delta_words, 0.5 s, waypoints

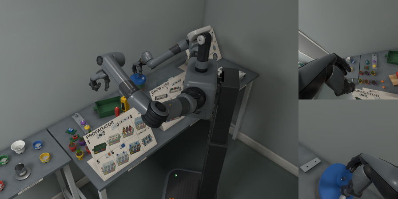R -108 1213 1795, 0 100 0, -63 0 78, 50, tips 17 13 124, 27 80 125, 6 79 125, -13 40 66. L -264 854 1131, 0 100 0, 98 0 -21, 33, tips 17 -22 124, 26 -72 125, 6 -71 124, -13 -40 67. Base. Camera 1366, -1 64 77, 100 1 0

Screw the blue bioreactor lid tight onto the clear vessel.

R left 2 near 4 ccw 45 close 1t500500500i500500500m500500500r500500500 L near 1 close 1t500500500i500501500m500500500r500500499 B500500500
